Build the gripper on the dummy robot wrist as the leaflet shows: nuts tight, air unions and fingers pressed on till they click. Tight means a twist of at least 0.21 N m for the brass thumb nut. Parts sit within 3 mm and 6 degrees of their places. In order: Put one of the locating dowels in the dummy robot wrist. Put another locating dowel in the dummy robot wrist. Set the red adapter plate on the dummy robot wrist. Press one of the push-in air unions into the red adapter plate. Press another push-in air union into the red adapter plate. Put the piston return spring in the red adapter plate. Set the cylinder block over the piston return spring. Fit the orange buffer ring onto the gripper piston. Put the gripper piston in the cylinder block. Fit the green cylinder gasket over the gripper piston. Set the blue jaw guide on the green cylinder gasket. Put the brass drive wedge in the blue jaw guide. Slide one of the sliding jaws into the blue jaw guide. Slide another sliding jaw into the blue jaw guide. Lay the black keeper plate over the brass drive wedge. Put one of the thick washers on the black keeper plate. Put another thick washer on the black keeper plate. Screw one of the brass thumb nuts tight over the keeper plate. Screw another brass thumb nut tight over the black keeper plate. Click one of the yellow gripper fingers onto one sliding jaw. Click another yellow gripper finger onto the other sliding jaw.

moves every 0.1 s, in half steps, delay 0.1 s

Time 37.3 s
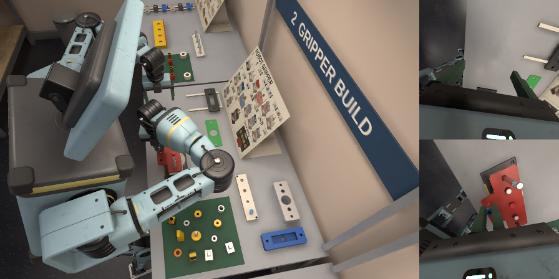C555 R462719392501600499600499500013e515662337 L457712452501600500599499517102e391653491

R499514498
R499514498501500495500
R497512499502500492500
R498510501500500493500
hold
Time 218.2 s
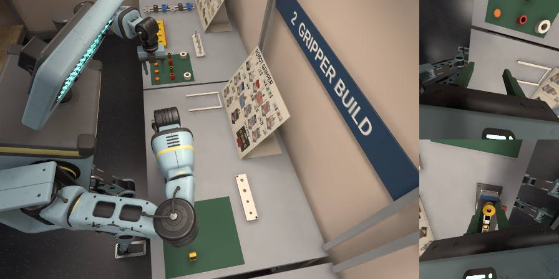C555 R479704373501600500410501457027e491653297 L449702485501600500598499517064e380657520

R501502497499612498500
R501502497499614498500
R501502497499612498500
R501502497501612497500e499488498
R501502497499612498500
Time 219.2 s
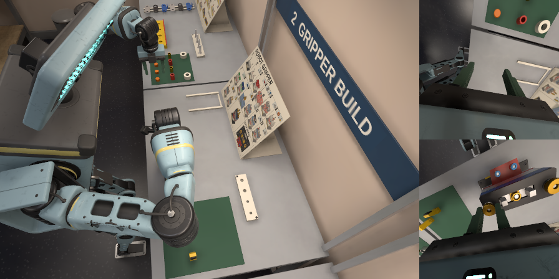C555 R479705373501600501510499600027e491648297 L449702485501600500598499517064e380658520

R501502497500614500500
R501502497500606500500
R502502499500566500500e498488501
R502502499500524500514
R502502499499504498505
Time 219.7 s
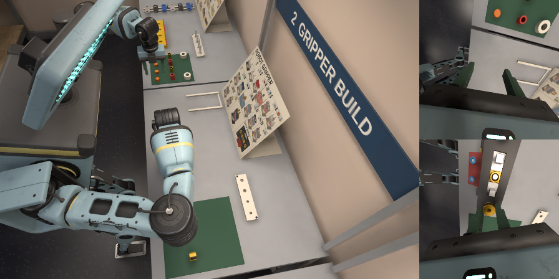C555 R479705373501600501585499553027e490646297 L449702485501600500598499517064e380657520

R500500500
R498498501500498500500
hold
hold
hold
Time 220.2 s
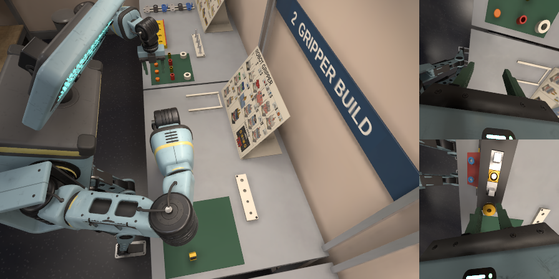C555 R479705373501600500585499552032e490645297 L449702485501600500599499517064e380657520

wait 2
R500500500500454500500
R500500500500406500500
R500500500500388500500
R500502500498388501500
R500500500498388501500
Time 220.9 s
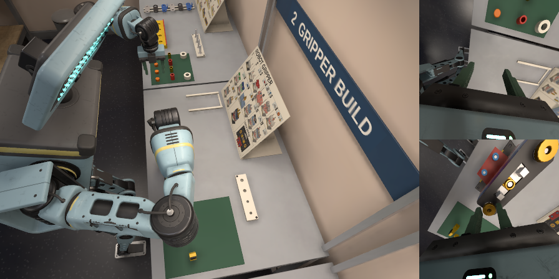C555 R479705373501600500536499593032e491647297 L449702485501600500598499517064e380657520

R500500500500388500500e500504500
R500500500500388500500
R500500500500388500500
R500502500500388500500
R500500500500388500500
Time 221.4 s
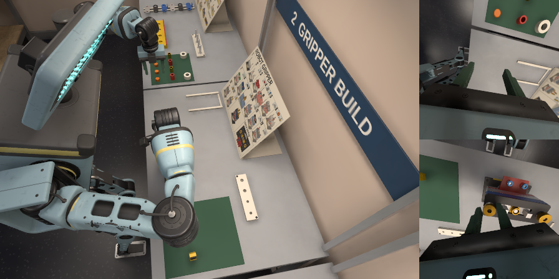C555 R479705373501600500437500577032e491650297 L449702485501600500598499517064e380657520

R500500500500386500500
R500500500498386501500e501502502
R500500500498388501500
R500500500500388500500
R500500500500388500500
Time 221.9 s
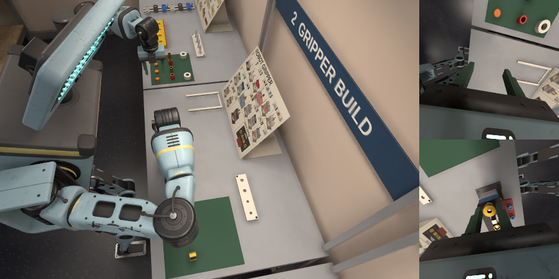C555 R479705373501600500402501482032e491652297 L449702485501600500599499517064e380657520

R500500500500388500500
R500500500498388501500e501506502
R500500500498388501500
R500500500500388500500
R500500500501388502500e499502498
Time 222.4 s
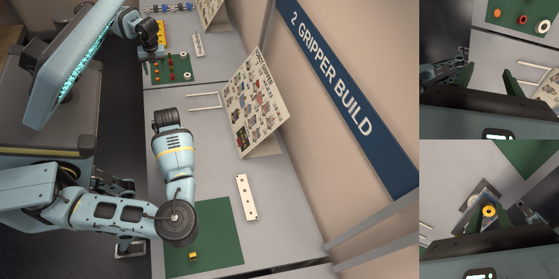C555 R479705373501600500467500406032e491654297 L449702485501600500598499517064e380658520

R500500500498388501500
R500500500500388500500
R498502501500386500500
R500500500498388501500
R500500500498388501500
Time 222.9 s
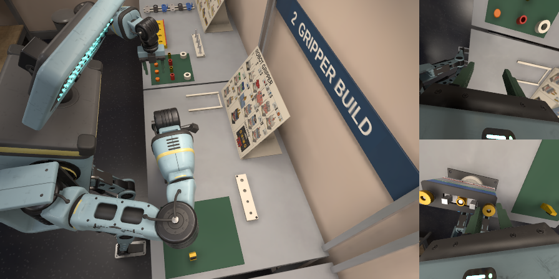C555 R479705373501600500566500425032e491656297 L449702485501600500598499517064e380657520

R500500500500396500500e500500500
R500500500500434500500
R500500500500476500468
hold
hold
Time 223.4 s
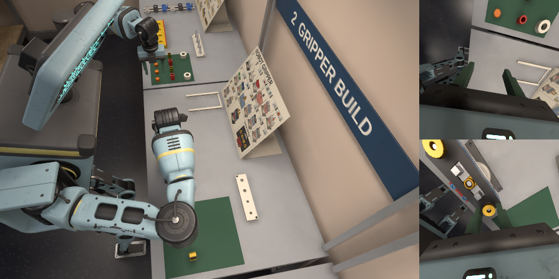C555 R479705373501600500597499476027e491657297 L449702485501600500599499517064e380657520

hold
R500500500500508500500
R500500500500548500500
R500500500500590500500
R500500500500608500500
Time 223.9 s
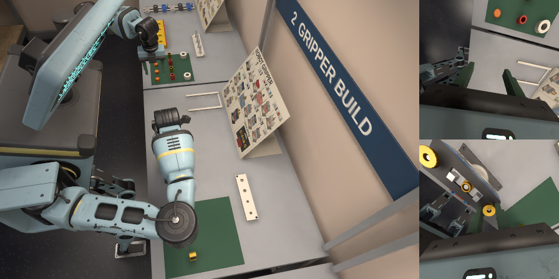C555 R479705373501600500588500453027e491657297 L449702485501600500598499517064e380657520

R500500500500610500500e500488500
R502500499500612500500
R502500499499614498500
R502500499499612498500
R502500499499612498500
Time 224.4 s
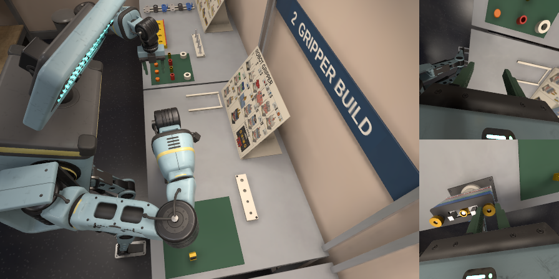C555 R479705373500600500504500400027e492655297 L449702485501600500598499517064e380658520

R502500499499614498500e499488498
R502500499499614498500
R502500499499612498500
R502500499499612498500
R502500499502612499500e499488498
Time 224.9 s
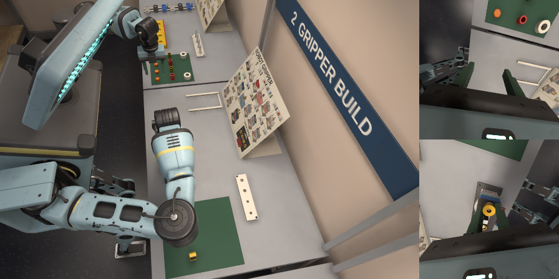C555 R479705373500600500415500448027e491654297 L449702485501600500598499517064e380657520

R501500497502612499500
R501500497499612498500
R501500497499612498500
R501500497499612498500
R501500497499614498500e498486501
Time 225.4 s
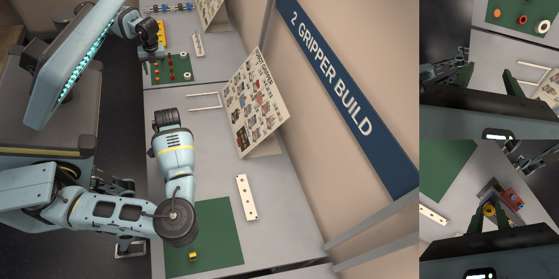C555 R479705373500600501412500548027e491652297 L449702485501600500598499517064e380658520

R501500497499614498500
R501500497499612498500
R501500497499612498500
R501500497499612498500e498486501
R501500497500612500500
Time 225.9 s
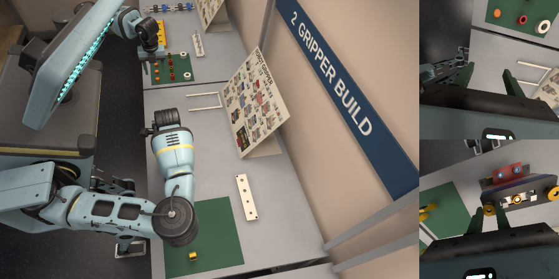C555 R479705373501600501499499600027e491650297 L449702485501600500598499517064e380657520

R501500497500612500500
R501500497500612500500e498486501
R502500499500604500500
R502500499500566500500
R502500499500524500514
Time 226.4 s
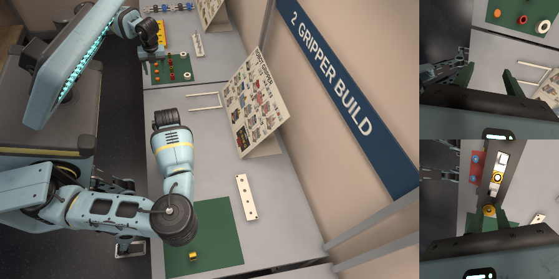C555 R479705373501600500583499556027e490646297 L449702485501600500599499517064e380658520

R502500499499504498505
hold
hold
hold
hold
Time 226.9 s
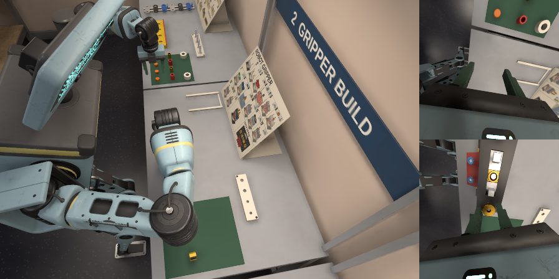C555 R479705373501600500586499552032e490646297 L449702485501600500599499517064e380658520

hold
hold
R498500501500452500500
R498500501501406502500
R499500498498390501500
R502500499500388500500e500506500
